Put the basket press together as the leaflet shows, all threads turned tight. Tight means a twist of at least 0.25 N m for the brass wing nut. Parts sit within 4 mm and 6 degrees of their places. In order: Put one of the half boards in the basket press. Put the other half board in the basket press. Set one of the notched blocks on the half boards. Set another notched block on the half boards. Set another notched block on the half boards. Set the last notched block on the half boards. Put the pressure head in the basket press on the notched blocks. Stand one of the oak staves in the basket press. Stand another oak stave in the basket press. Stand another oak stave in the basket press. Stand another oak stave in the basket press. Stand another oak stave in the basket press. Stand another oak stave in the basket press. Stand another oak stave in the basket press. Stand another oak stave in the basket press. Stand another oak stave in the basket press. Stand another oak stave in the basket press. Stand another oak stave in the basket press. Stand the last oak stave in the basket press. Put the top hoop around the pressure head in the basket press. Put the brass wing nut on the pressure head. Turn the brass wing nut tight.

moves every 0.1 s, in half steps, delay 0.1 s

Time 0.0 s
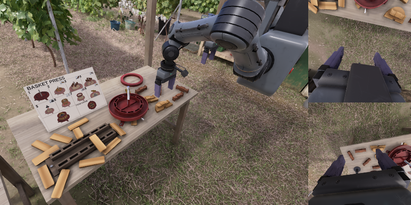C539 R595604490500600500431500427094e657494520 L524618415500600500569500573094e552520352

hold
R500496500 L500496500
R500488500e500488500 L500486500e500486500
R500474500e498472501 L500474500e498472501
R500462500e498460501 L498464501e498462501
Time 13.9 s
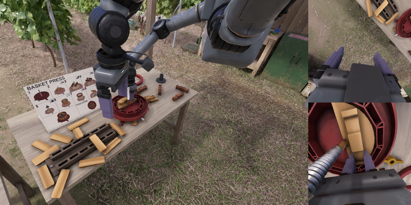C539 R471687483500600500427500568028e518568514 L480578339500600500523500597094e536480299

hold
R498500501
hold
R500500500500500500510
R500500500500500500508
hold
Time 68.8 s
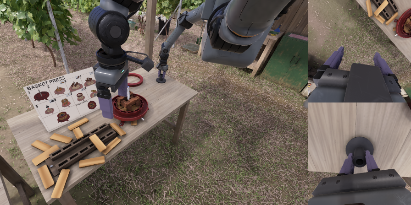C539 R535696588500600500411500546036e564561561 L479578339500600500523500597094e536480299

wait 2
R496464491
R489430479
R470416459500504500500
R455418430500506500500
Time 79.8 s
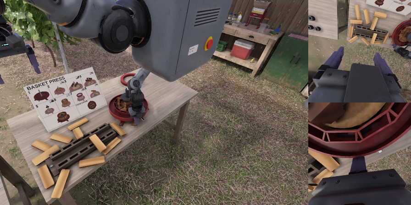C539 R488700433499600500590501544000e522588488 L393578367500600500568500573094e422480305

R499524498
R502512488
R501506476
R502506464
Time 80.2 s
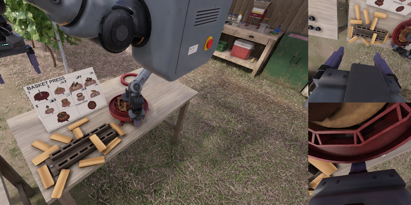C539 R488703432499600500590501544000e522590485 L393578368500600500568500573094e422480305

R505506470
R506506474
R507506469
R507506465
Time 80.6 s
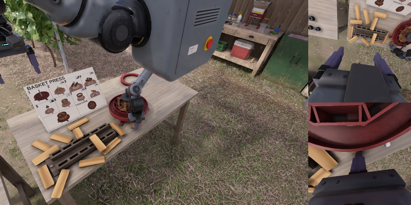C539 R488703426499600501590501544000e521592481 L393578368500600500568500573094e422480305

R508506466
R507506465
R507506465e491508478
R505506465
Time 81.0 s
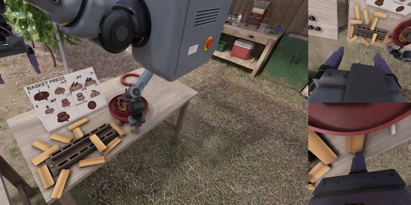C539 R489703420499600501590501544000e520593477 L393578367500600500568500573094e422480305

R504506468
R506506478
hold
hold
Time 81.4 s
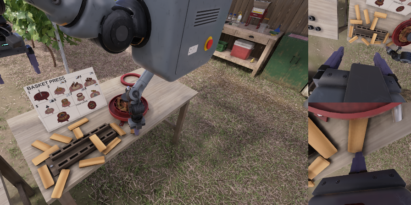C539 R489703415499600501590501544000e519594474 L393578367500600500568500573094e422481305

R505468496 L507546480500510500466
R505434496 L512592460500518500500
R500448500 L515608459500522500500
L513606458500522500500e483544485
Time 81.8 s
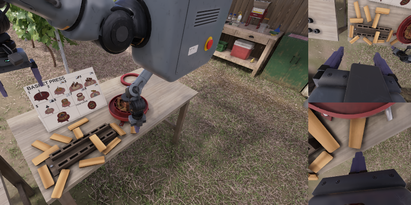C539 R490695414499600500590501544000e519593477 L395591362500600500574500567094e420486302

R500498500 L514606455500522500500
L514606455500522500500
L514606457501522502500
L514606457501522502500
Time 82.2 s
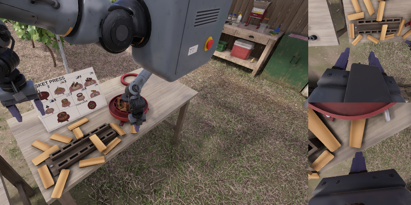C539 R490694414499600500590501544000e519593478 L398615352501600500585499553060e416497299

L514604457500522500500
L513604458500522500500
L512606456500522500500
L514606455501522502500
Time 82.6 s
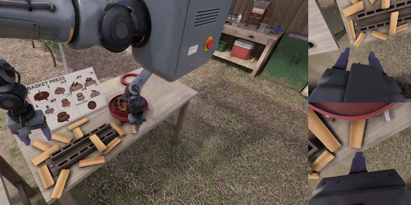C539 R490694415499600500590501544000e519593478 L401638343501600500593499538060e413510296

L514604457501522502500
L513604458500522500500
L513606458498522501500
L514606457499522503500
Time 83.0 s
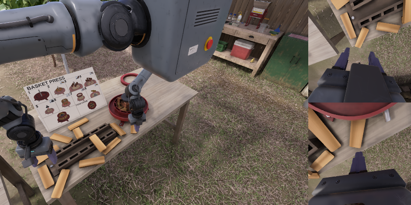C539 R490694414499600500590501544000e519593478 L404662333501600500598499521060e414527294

L514604457501522502500
L512602460500520500500
L508590473500514500500
L505572487500508500500
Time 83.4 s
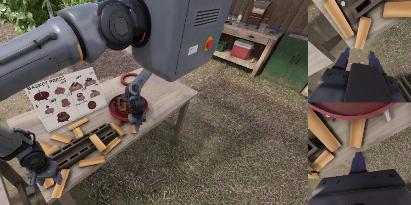C539 R490694414499600500590501544000e519593478 L407685324501600500600499506060e419546292

L500540496
L499512498
L497500499
hold
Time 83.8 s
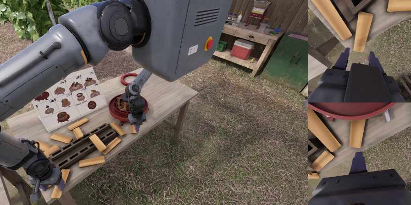C539 R490694414499600500590501544000e519593478 L407693323501600500600499504060e422556292

L501504502
L498522501505500502500
L498540501510500502500
R500500500 L500542500507500501500
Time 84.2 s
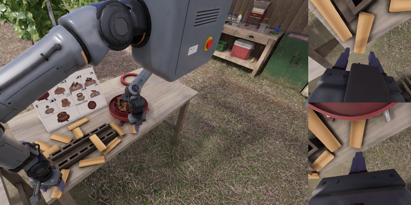C539 R490694414499600500590501544000e519593478 L407696323500600502600500504060e423557292

L499536503
L497532503503498501500
L500528500
L502516499500500500500
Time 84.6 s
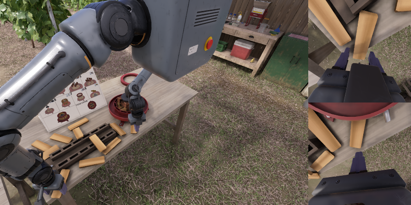C539 R490694415499600500590501544000e519593478 L407704324499600506600501504060e426565294

hold
hold
L499500498500500500460
L500500500500500500460
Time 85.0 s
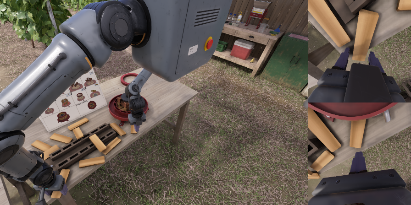C539 R490694414499600500590501544000e519593478 L407705324499600505600501504060e427567295

L500502500500500500460
hold
L500500500500500500460
L500500500500500500460
L500500500
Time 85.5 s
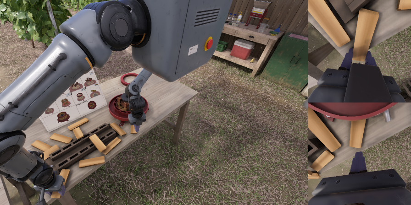C539 R490694414499600500590501544000e519593478 L407706324499600505600501504039e427567295

hold
hold
R475460519491494510534 L502464504
R449418539483488520500 L506430515501504497500
R437402550480486526500 L516434554509514490500
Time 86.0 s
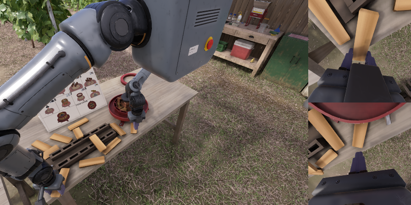C539 R486688417494600495588507547000e520591482 L408700324499600505600501504039e426564294

R440402547480486526500e524430594 L532454593517522484500
R442402548480486526500e531430585 L545466611520526481500
R440400547481486527500e539432577 L545468618520528481500
R439400545482486529500 L544468620523528482500
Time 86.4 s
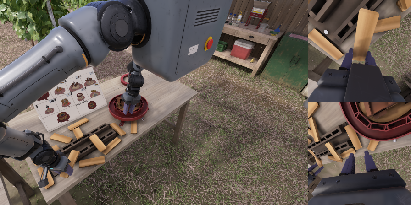C539 R473667427477595479579531553034e525576502 L414690344512598516599490486039e422558294

R441402546482486529500 L545468618525528483500
R441400546482488529500 L545468618525528483500
R444406543484488529500 L543466618528528484500
R466444527490492517500 L543466618529526486500
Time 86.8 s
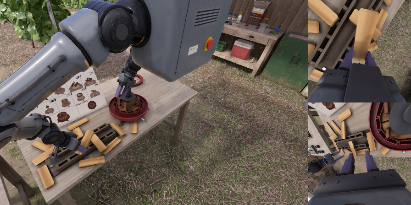C539 R460644437460584464564554554034e535564515 L424683371529591530591483463039e421565299

R489482509 L544466616529524486500
L544466614530524488500
L542464617532524489500
L543464618532522489500
